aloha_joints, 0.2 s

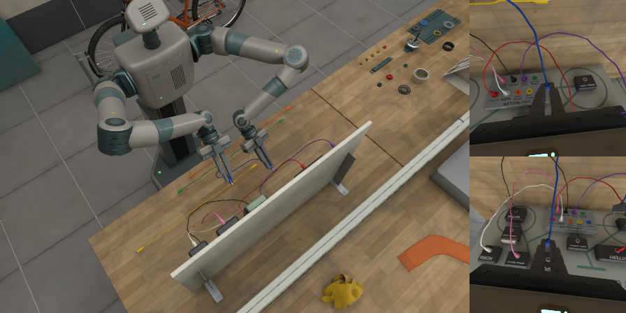R joints 120 17 -120 124 -120 76 -60, 633 -60 1179, 70 -8 -71, 11 99 0, 12. L joints 98 32 -124 126 -148 78 -62, 634 167 1021, 70 8 -71, -10 99 1, 12. Torso joints 819. Base. Camera 1094 -351 2341, -39 28 -88, 62 79 -3
[1.719, 0.551, -2.171, 2.207, -2.575, 1.368, -1.085, 0.09, 2.097, 0.292, -2.087, 2.158, -2.097, 1.321, -1.052, 0.09, 0.819, 0.000, 0.000, 0.000]

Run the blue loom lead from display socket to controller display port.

[1.676, 0.516, -2.176, 2.043, -2.628, 1.190, -1.186, 0.00, 2.108, 0.345, -2.100, 2.030, -2.094, 1.157, -1.276, 0.00, 0.818, 0.000, 0.000, 0.000]
